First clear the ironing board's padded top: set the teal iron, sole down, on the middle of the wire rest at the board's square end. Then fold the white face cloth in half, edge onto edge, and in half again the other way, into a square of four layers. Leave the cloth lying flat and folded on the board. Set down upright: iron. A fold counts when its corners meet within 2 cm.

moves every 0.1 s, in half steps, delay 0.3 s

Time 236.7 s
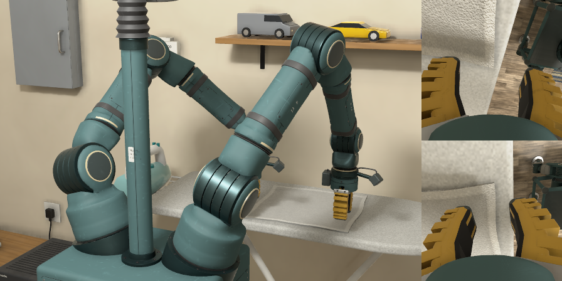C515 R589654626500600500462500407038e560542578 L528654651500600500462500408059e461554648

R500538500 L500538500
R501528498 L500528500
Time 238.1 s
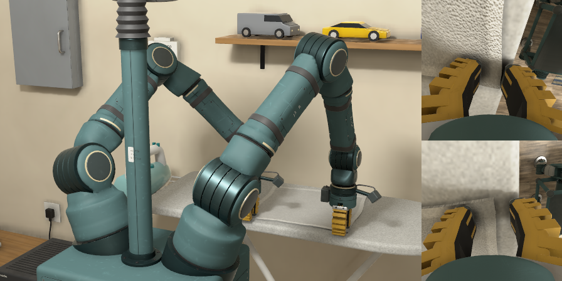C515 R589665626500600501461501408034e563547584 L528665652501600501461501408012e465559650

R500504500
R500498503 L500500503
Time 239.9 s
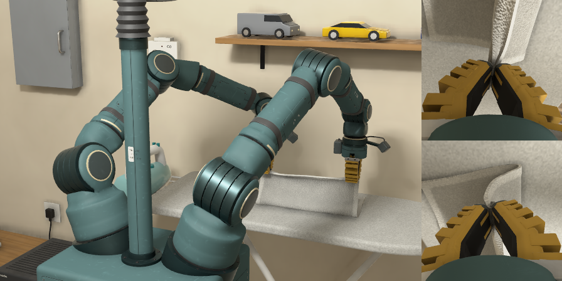C515 R604644664500600500462499408002e563558598 L544644689505599512462513408001e466565654

R502508507 L503508505
hold
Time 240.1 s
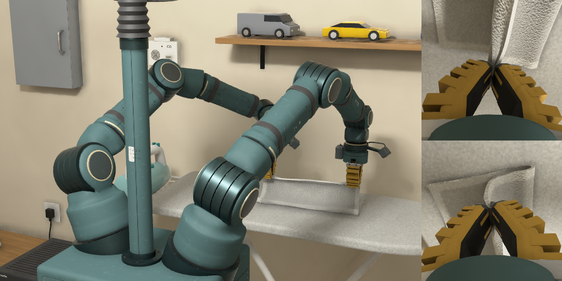C515 R606649670500600499462499408002e565565603 L545649694505599513462514409001e470571655

hold
hold
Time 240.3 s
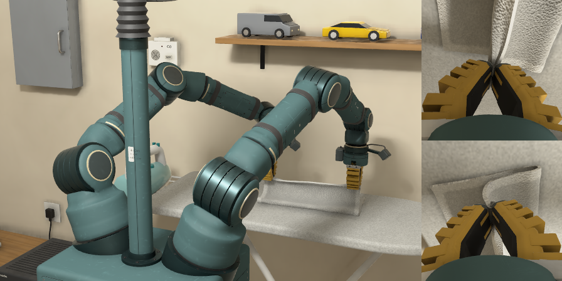C515 R607651671500600500462500408002e565569605 L546651696506599514462515409001e471573656

R503504505 L502506507
R505514512 L504512514
R508528525 L508524525
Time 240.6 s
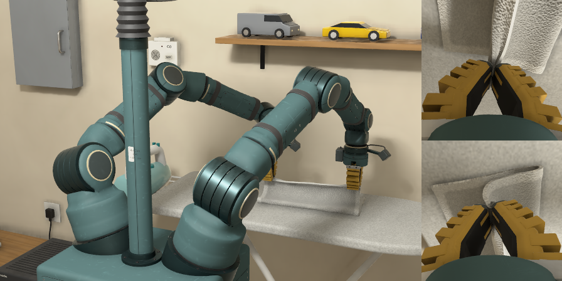C515 R607651671500600500462500408002e565569605 L546651696506599515462516409001e471573656

R510538535 L509534533501498498500
R514542540 L511540540
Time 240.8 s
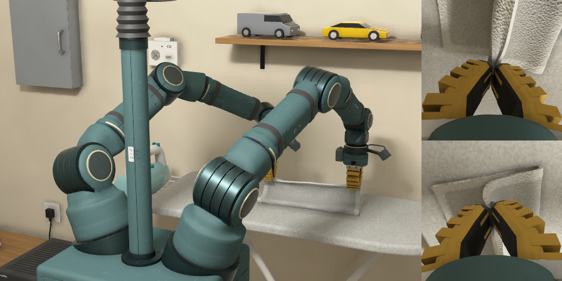C515 R607651672500600500462500408002e565569606 L546651696506599515462516409001e471573656

R514542540 L511538537503500500500
R511532530 L508530528
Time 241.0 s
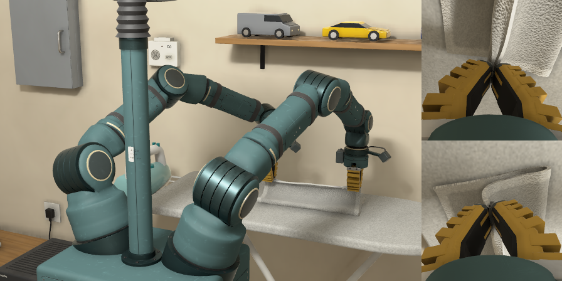C515 R608653674500600500462500408002e566573608 L547653698506599515462516409001e472576657

R506520518 L506518518
R502508507 L502508510501500498500
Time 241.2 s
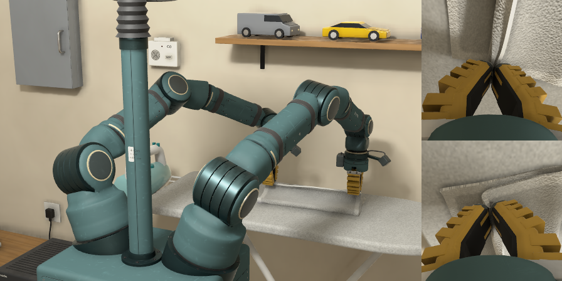C515 R609658678500600500462500408002e566580611 L548657702506599515463516409001e474581658

hold
L500500500
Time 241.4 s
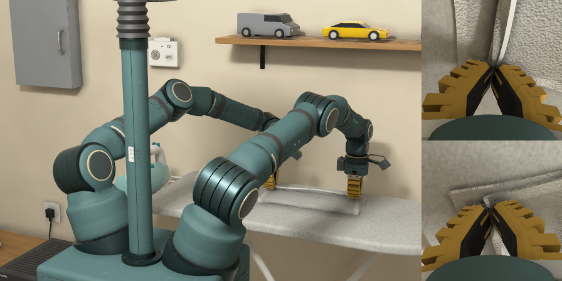C515 R610662682500600500462500408002e566587614 L549661706506599516462517409001e476585658

hold
R500500500500500500540 L500500500500500500540
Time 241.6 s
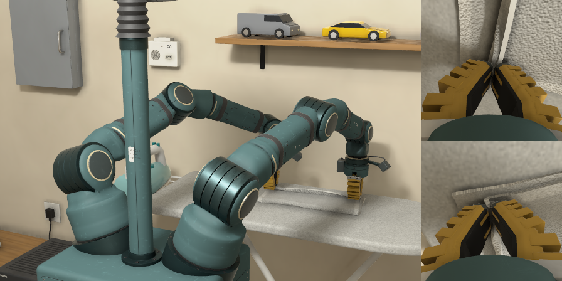C515 R610663682500600500462500408002e566589615 L549661707506599516463517409001e477587658

R500500500500500500540 L500500500500500500540
R500500500500500500540 L500500500500500500540
R500500500500500500538 L500500500500500500540
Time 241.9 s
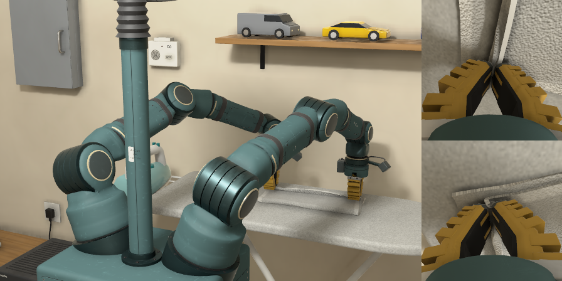C515 R610663682500600500462500408002e566589615 L549662707507598516463518409001e477587658

L500500500500500500540
L500500500500500500535
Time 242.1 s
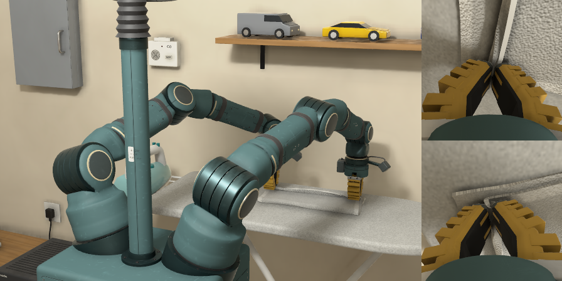C515 R610663682500600500462500408008e566589615 L549662707507598516463517409001e477587658

hold
hold
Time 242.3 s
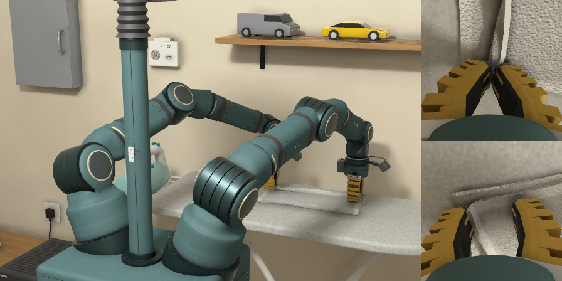C515 R610663682500600500462500408046e566589615 L549662707507598516463517409011e477587658

R500498500 L500498500
R500486500 L502486501
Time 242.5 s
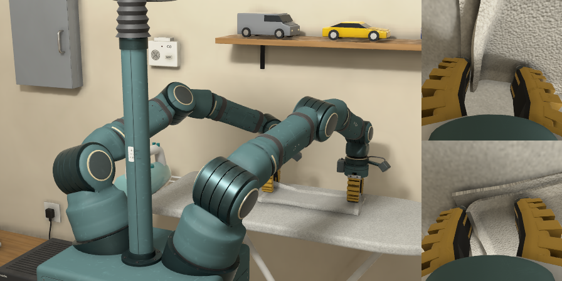C515 R610663682500600500462500408046e566589615 L549662707507598516463517409046e477587658

R500470500500498500500 L500470503
R500450500500490500500 L495444506
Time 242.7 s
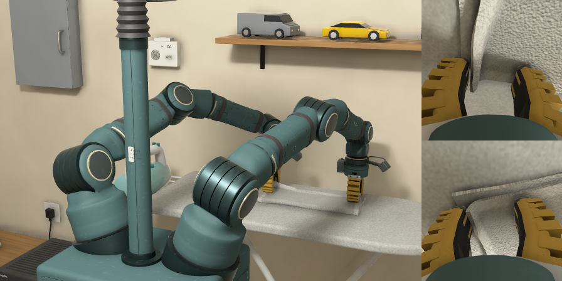C515 R610663682500600500462500408046e566589615 L549662707507598516463517409046e477587658

R500440497502482501500 L484428507
R499450494503466500500 L451426506496500502500
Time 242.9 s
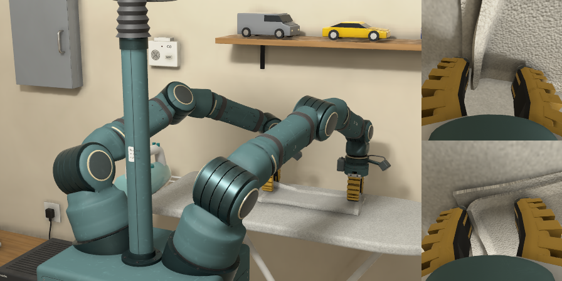C515 R610661682500600500462500408046e566588615 L550660707507598516462517409046e477587658

R498472490504450501500 L415432505495500503500e419432514
R496490489503444503500 L394440503495500503500
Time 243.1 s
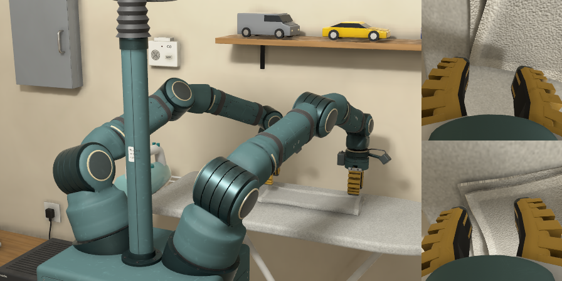C515 R610655682500600500466500406046e566586614 L549653708507598516463518409046e476584658

R499494489503442503500 L388440504493500502500
R498496490504440501500 L387440502493500502500
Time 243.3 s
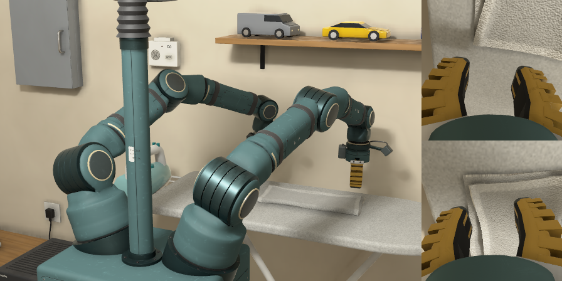C515 R610650682500600501479501402046e566582613 L543646708506599515462516409046e472578658

R498496490504442501500 L384444503493500502500
R496496489503442503500 L384450503492500504500
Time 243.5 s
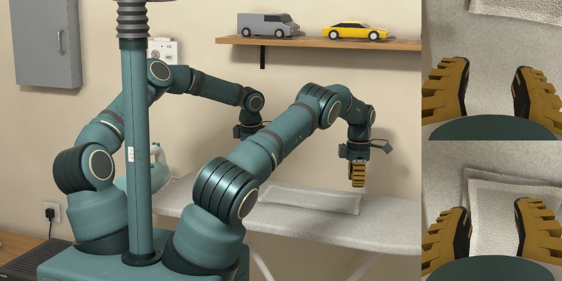C515 R610650681498600502500502400046e567580611 L531640708505599513462514409046e462571659

R496496489503440503500 L380454505492500504500
R499496489504440501500 L377460505492500504500
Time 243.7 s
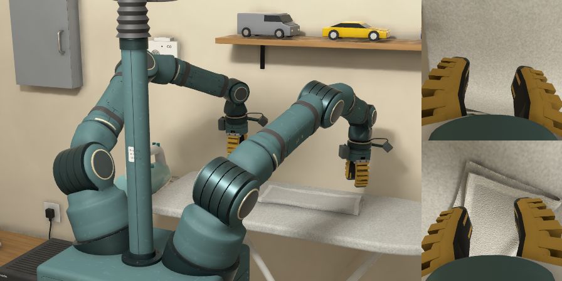C515 R610649679498600504521504402046e568579609 L520633708505599511462512408046e452563659

R499496489504440501500 L374466505493500505500
R498496490506442502500 L374472505492500504500
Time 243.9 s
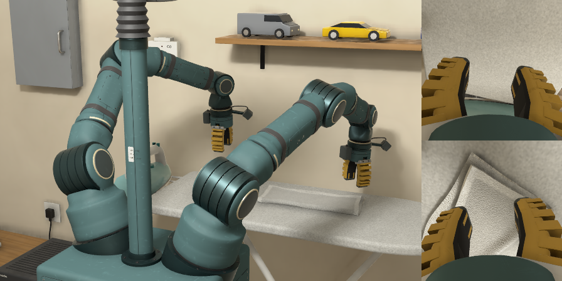C515 R609649678496600504541505409046e569578607 L508628709504600509462510408046e442558657

R499496489503442503500 L376476506492500504500
R498496490503446503500 L386480507493500502500
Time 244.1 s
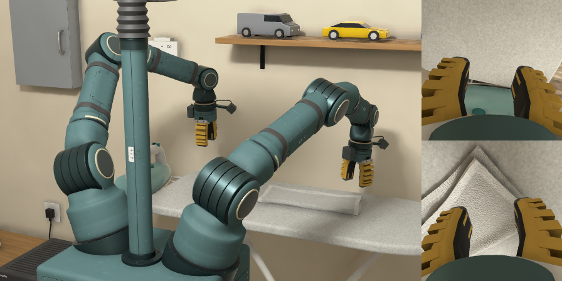C515 R609648677495600504560507420046e570577605 L495624709503600506462507408046e433553655

R496496492503452503500 L398484507495500503500
R499498494503466500500 L427488504e460492485
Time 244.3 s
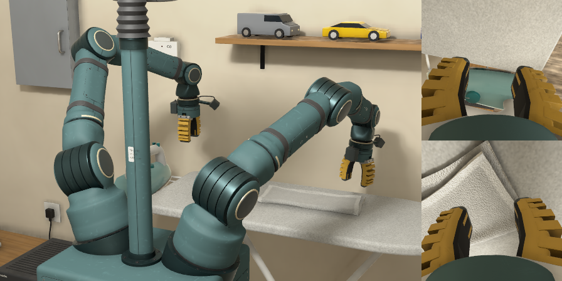C515 R609648676493600505575509434046e572576604 L482621709502600504462504408046e425549651

R500500497503480500500 L453492503497500503500
R501500498500490500500 L477496502
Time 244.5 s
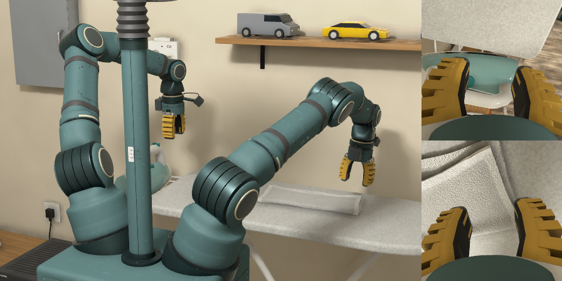C515 R609647675491600504586510450046e573576603 L470619710501600502462502408046e418547648

L494500501
R500500500
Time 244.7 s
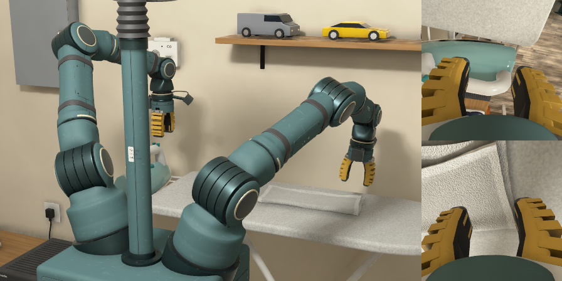C515 R609647675491599504591510460046e573576602 L463618710500600501462501408046e414545646

hold
R500502500500500500510
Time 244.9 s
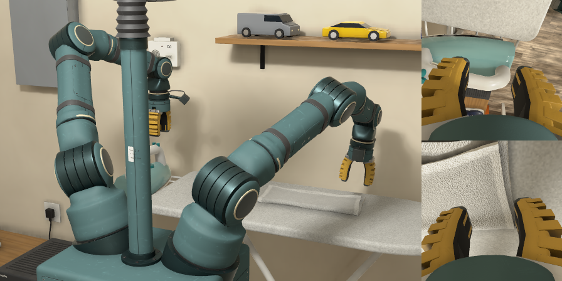C515 R609647674491599504592510463046e574576601 L461618710500600500462500408046e412545646

R498510499 L500500500
R498522499
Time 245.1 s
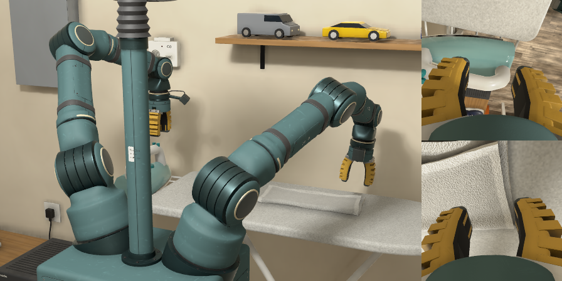C515 R609647674491599504592510462046e574576602 L462618710500600500462500408046e412545646

R498540496500502500500e511516496
R498556493
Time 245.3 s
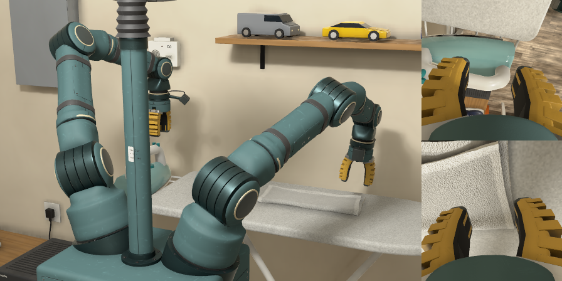C515 R609648674491599504592510463046e574576602 L462618710500600500462500408046e412545646

R498558493
R497552495
